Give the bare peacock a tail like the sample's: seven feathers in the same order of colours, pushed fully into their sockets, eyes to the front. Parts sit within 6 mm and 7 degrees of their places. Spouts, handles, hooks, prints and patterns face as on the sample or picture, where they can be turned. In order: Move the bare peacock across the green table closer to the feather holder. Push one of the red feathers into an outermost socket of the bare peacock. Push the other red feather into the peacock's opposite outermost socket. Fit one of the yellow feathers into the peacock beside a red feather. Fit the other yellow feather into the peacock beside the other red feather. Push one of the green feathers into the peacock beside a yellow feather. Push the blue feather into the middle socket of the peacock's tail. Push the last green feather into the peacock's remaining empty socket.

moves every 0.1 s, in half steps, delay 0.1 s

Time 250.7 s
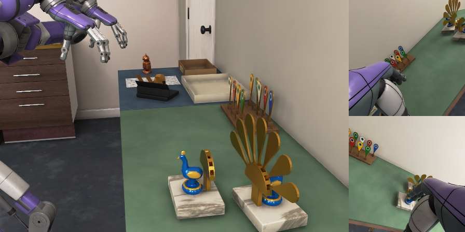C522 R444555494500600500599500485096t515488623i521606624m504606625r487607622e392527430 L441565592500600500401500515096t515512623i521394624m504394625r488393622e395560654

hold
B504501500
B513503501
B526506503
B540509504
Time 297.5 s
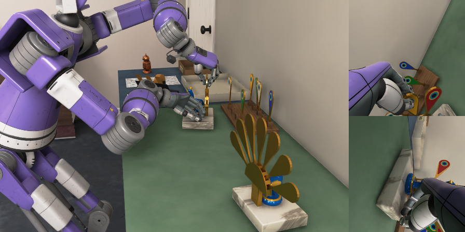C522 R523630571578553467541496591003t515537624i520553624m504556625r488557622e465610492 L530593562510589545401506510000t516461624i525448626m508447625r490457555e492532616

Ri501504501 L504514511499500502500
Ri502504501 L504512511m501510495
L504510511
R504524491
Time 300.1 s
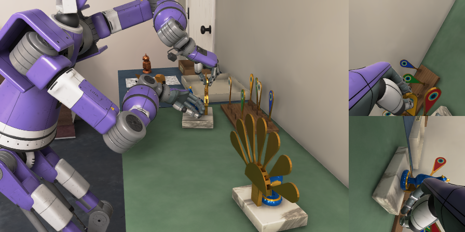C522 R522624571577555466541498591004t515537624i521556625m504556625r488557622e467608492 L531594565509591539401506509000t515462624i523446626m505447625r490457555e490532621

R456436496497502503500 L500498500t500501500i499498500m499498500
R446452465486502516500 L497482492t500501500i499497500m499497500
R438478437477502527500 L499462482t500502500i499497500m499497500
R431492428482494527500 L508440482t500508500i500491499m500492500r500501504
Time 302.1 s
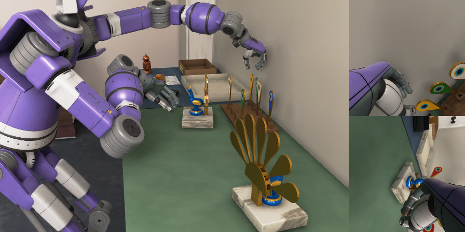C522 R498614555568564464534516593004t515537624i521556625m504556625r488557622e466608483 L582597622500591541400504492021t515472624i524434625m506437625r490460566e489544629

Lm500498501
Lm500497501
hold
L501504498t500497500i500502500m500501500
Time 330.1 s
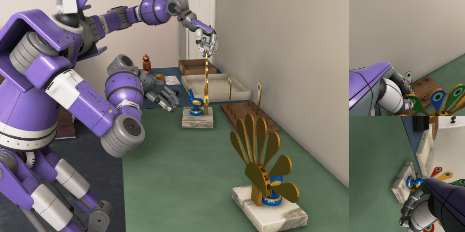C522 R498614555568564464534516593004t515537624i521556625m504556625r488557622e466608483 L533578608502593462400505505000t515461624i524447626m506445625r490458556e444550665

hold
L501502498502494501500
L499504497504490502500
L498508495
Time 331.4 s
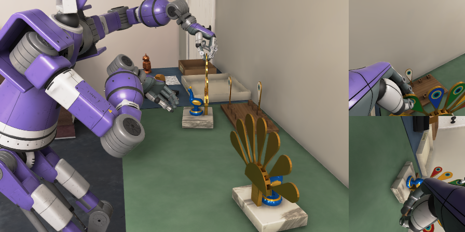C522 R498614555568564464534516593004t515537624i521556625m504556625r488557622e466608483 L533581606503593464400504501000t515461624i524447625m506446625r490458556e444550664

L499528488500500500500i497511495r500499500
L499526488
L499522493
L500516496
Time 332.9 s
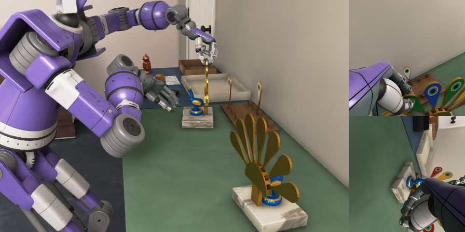C522 R498614555568564464534516593009t515535624i521559625m504559625r488559622e466608483 L533585605504593464400504501000t515461624i524447625m506446625r490457556e445551664

Rr500509500 L500500500t500501500i500498500m500498500
L499488506t500501500i500497500m500497500
L500472511t500502500i500497500m500497500
L499450517t500509500i500491500m500492500r500502504
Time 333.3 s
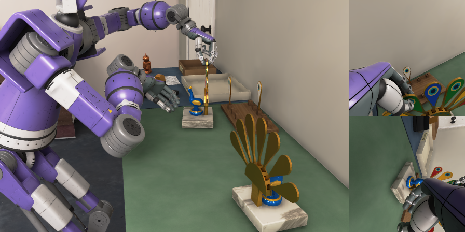C522 R498614555568564464534516593029t515525624i521569625m503569625r488569622e466608483 L533584605503593464400504501004t514463624i524444625m506443625r490457556e444550665

L500434520t501514500i500486500m500487500r500503506
L500426515t501516500i500484500m500485500r500503507
L501424507r500501506
L501440503r500500504
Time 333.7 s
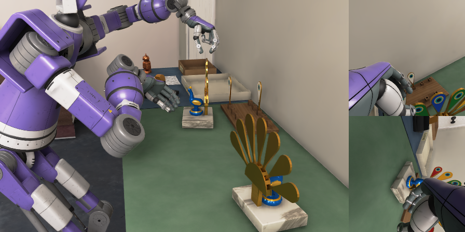C522 R498614555568564464534516593030t515525624i521569625m503569625r488570622e466608483 L533571609504593464400504501033t515477624i524429625m506429625r490460562e445548664

L500456500r500500503e509482495
Re500502500 L500478500
hold
L500502500
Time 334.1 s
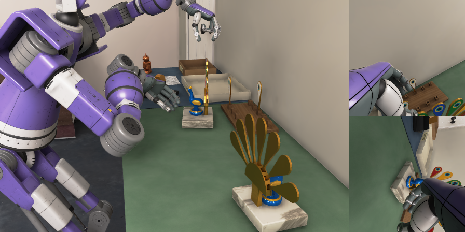C522 R498614555568564464534516593030t515525624i521569625m503569625r488570622e466608483 L533563609503593464400504501040t515481624i524426625m506426625r490460566e447547663

hold
hold
hold
hold
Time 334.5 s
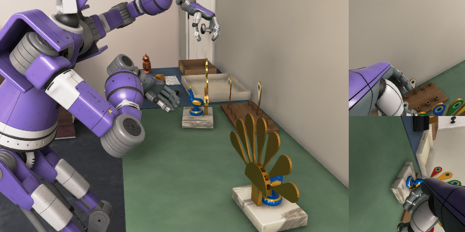C522 R498614555568564464534516593030t515525624i521569625m503569625r488570622e466608483 L533563609504593464400504501040t515481624i524426625m506426625r490460566e447547663

hold
hold
hold
hold
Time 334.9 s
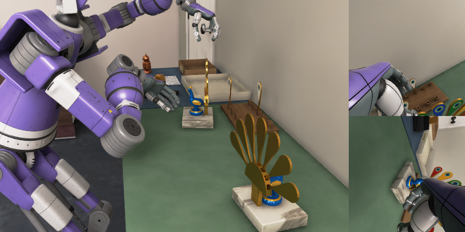C522 R498614555568564464534516593030t515525624i521569625m503569625r488570622e466608483 L533563609503593464400504501040t515481624i524426625m506426625r490460566e447547663

hold
hold
hold
hold
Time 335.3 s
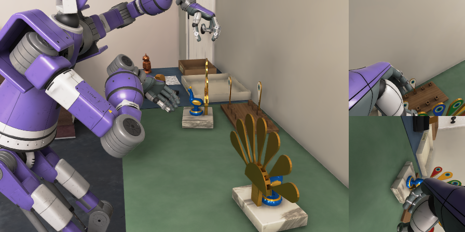C522 R498614555568564464534516593030t515525624i521569625m503569625r488570622e466608483 L533563609503593464400504501040t515481624i524426625m506426625r490460566e447547663

done
